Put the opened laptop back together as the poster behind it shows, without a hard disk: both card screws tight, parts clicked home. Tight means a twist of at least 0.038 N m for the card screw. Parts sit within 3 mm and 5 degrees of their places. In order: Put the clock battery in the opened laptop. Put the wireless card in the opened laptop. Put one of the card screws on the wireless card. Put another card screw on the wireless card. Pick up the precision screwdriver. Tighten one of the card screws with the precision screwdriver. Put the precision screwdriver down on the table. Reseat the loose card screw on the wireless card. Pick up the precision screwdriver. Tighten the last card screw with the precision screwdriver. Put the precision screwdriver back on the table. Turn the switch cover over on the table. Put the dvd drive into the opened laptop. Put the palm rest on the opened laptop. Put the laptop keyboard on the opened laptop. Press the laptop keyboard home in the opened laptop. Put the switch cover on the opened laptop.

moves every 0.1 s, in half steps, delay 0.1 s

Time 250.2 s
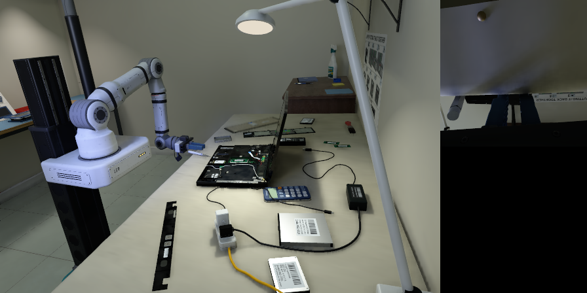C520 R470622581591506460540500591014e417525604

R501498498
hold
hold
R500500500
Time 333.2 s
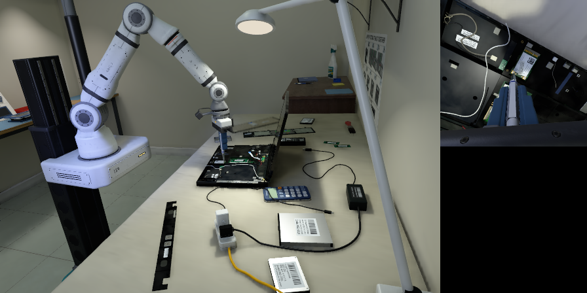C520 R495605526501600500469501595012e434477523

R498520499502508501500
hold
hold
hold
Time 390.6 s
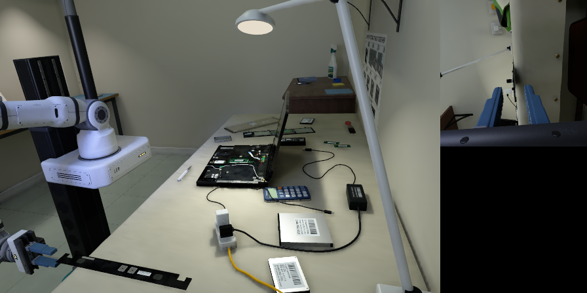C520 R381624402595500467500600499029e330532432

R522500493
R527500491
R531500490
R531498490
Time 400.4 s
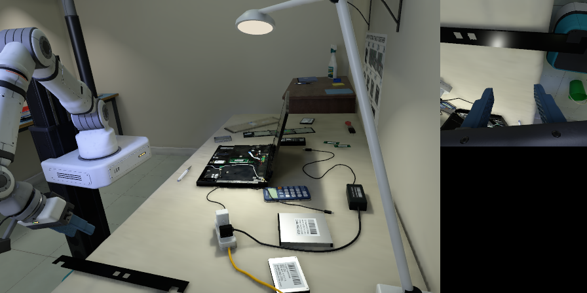C520 R409601396535583544407526526054e378494441

R520502486464436499500
R522504487467436498500
R523506485467434498500
R523506485467434498500
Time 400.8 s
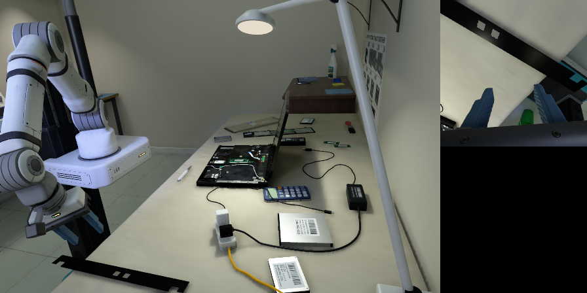C520 R413602393518593533408527473054e386491445

R523508483468434501500
R523510483470434501500
R526512482470432501500
R526514482471436502500
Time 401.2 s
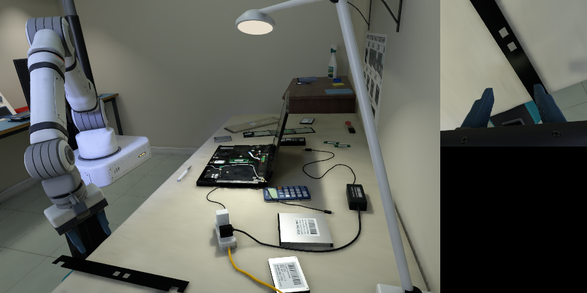C520 R418604389505599516433516427054e392489448

R527520485475444503500
R524522488482458502500
R516518491489476500500
R508512497496490500500
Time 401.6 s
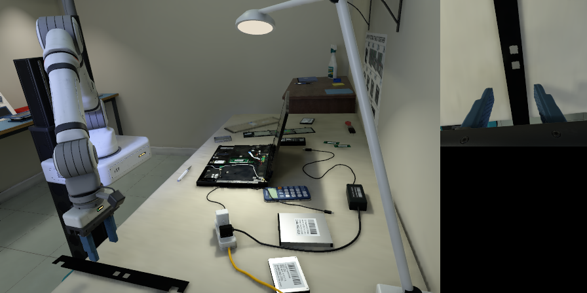C520 R424608386501600501465502406054e397488450

R503504499497496501500
hold
hold
hold
R500508500
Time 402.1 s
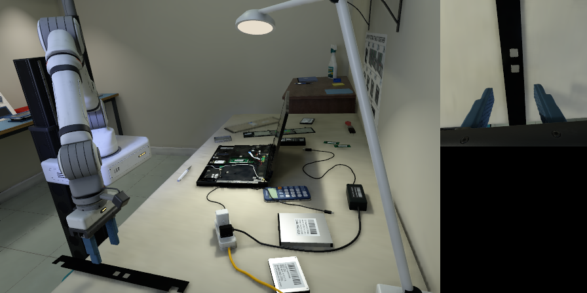C520 R424609386500600500468500405054e398489450

R500516500
R501530498
R503542499
R503548499
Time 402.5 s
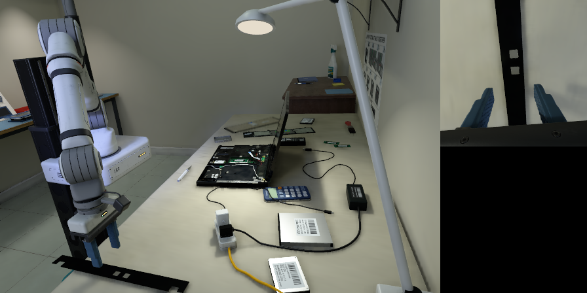C520 R424614385500600500467500405054e399492448

R501546498500502500500
R500538500
R500528500
R499516502
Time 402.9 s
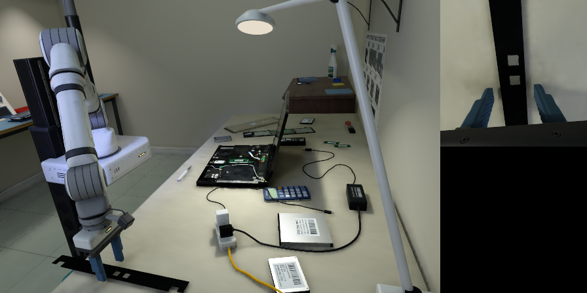C520 R425622385500600500467500406054e401496445

R499508502
hold
hold
R500502500
R500500500500500500497
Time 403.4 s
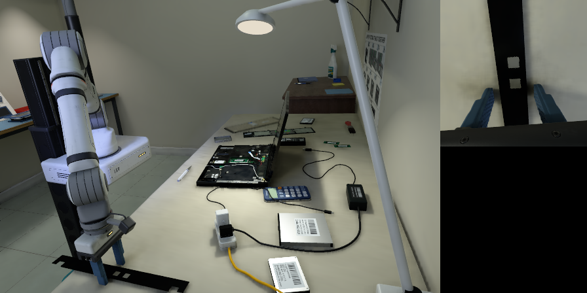C520 R425624385500600500467500406054e401497444

R500498500
hold
R500498500500500500497
R500500500500500500497
R500500500500500500497
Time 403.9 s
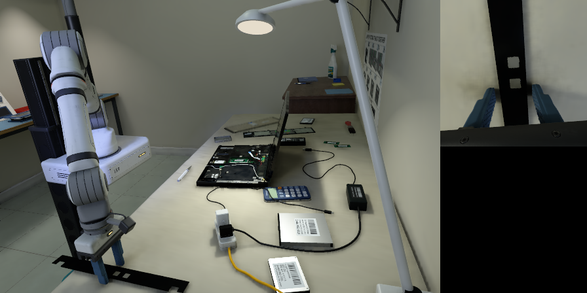C520 R425624385500600500467500406049e401497444

R500500500500500500497
R500500500500500500497
R500500500500500500497
R500500500500500500497
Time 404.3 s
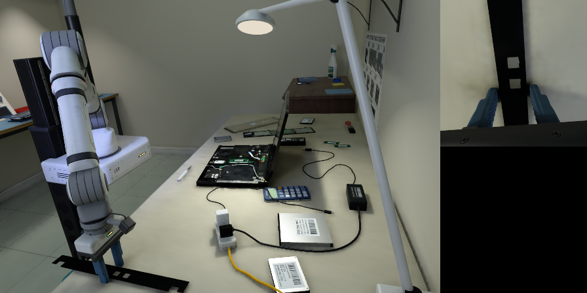C520 R425624385500600500467500406043e401497444

R499498502500500500497
R497498501500500500497
R498500499500500500497
R500500500500500500497
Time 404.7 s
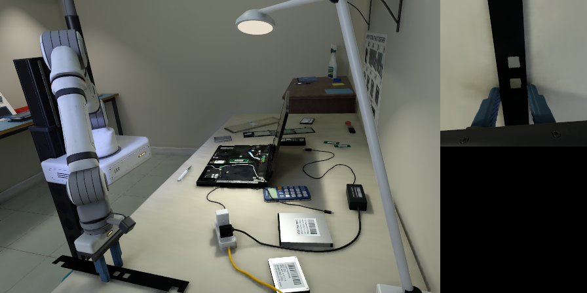C520 R425624385500600500467500406037e401497444

R500500500500500500497
hold
R500500500500500500497
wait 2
R507500498500500500497
R515500495
R524500492
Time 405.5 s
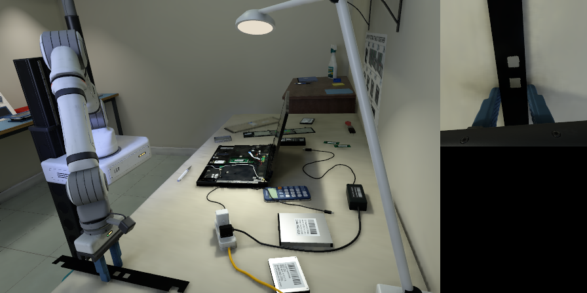C520 R425624385500600500467500406036e401498444

R534500489
R542500486
R547500483
R544500485
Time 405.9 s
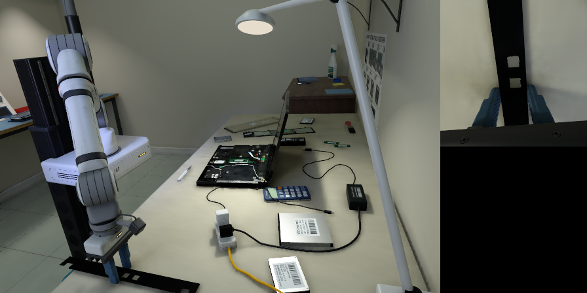C520 R432624383500600500467500406036e405500443

R539500487
R530500490
R519500494
R508500497
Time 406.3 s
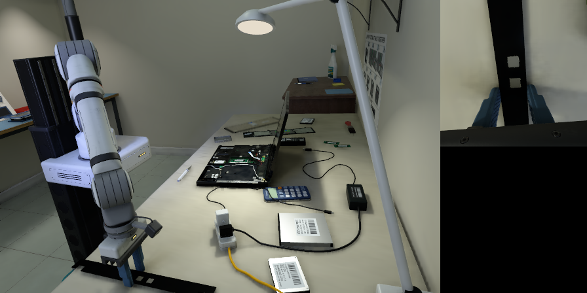C520 R440624380500600500467500406036e409504443

hold
hold
R500500500498500499519
hold
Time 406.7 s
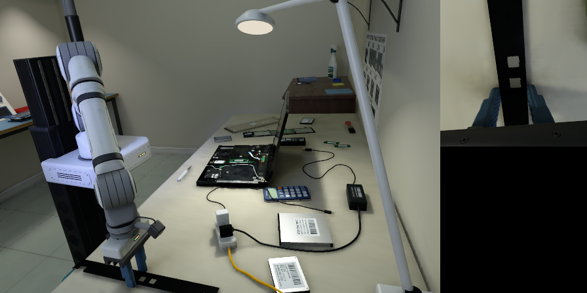C520 R441624380500600500466500406036e409505442

hold
hold
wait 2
R500498500
R500496500
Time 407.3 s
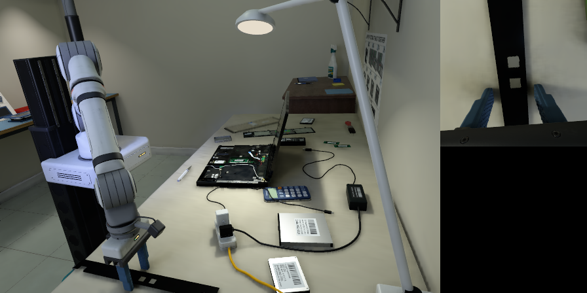C520 R441624380500600499466500406055e409505443

R500494500
R500482500
R500468500
R498456499
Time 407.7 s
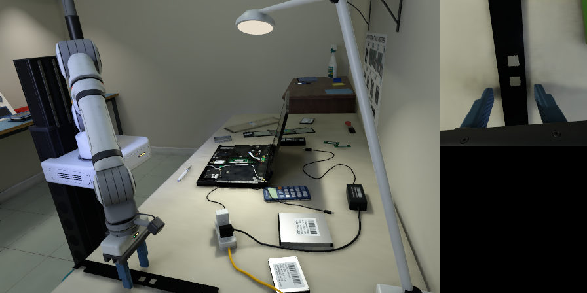C520 R441621380500600499466499406055e409504443

R497452501
R499460502
R500474500
R500488500
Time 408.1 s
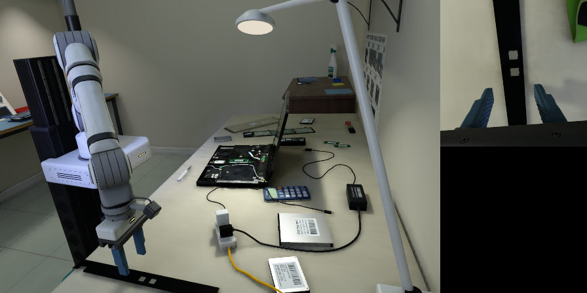C520 R441612380500600499466499406055e407498446

hold
R500500500
hold
R500498500500500500525
R493492506
R485482511
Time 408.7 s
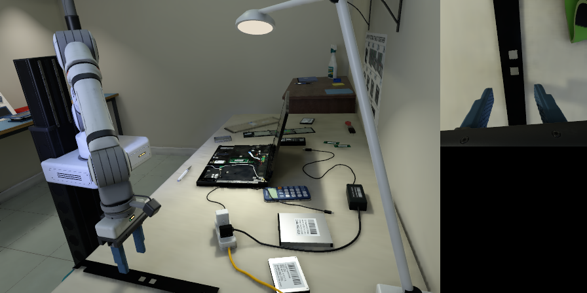C520 R441611380500600499466500406057e407497447

R467468524500504500500
R451456535500506500500
R436450544500508500500
R432452551502510501500
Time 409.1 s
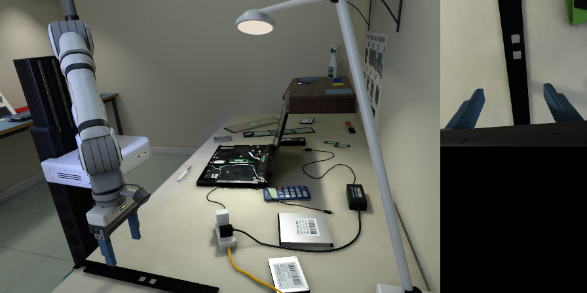C520 R435605384500600499464499407080e403490451

R428458554502510501500
R426462555502508501500
R424466555500510500500
R426468555500510500500
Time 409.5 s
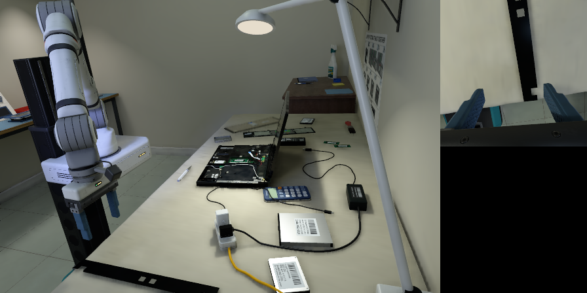C520 R419596396500600500458500409080e393477462

R426470555502510501500
R424472555502510501500
R426476553502508501500
R437480549502506501500
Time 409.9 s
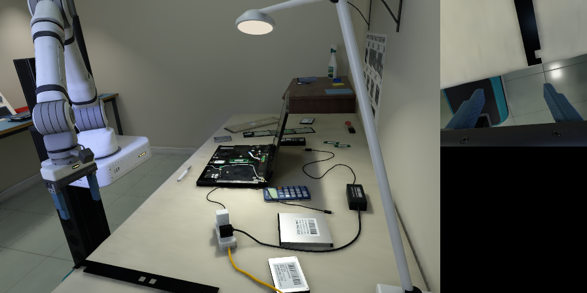C520 R403590408501600499451500413080e384468473

R455488534499504502500
R471494519499504502500
R488498508
R497498501502500501500
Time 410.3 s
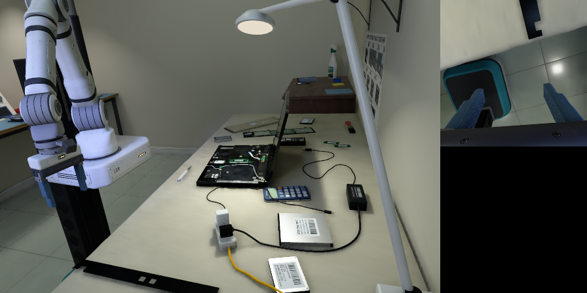C520 R393587416501600499448500415080e379464481

R500500500
hold
hold
B500500503
B501500508
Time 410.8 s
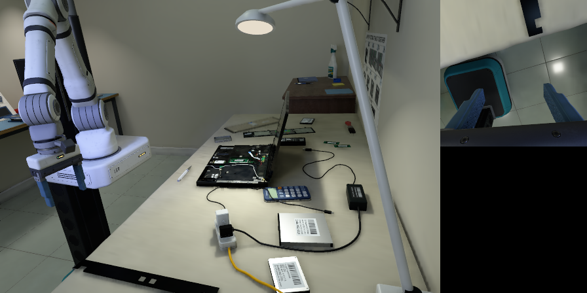C520 R393587416500600500448500415080e379464481

B502500516
B502500525
B502500534
B502500542
